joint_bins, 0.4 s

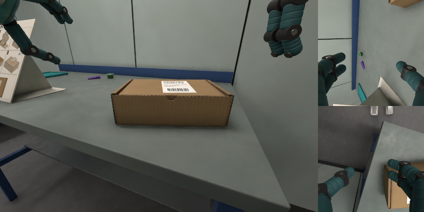R joints 97 72 -53 122 105 -100 -15, 395 -186 166, 1 2 -100, 0 100 2, 58, tips 0 -38 145, 12 37 146, -12 37 147. L joints 108 100 -92 137 35 -47 82, 539 272 189, 86 -13 -50, -49 8 -87, 90, tips 0 54 146, 12 -53 147, -12 -53 146. Torso joints 441. Base. Head 4 22. Camera 197 6 156, 92 6 -38, 6 -100 0

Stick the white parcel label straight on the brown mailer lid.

121 157 141 150 143 130 125 182 128 115 128 128 141 128 128 141 128 128 128 128 127 128 128 128 183 128 128 128 128 128 128 128 128 128 128 128 128 128 128 128
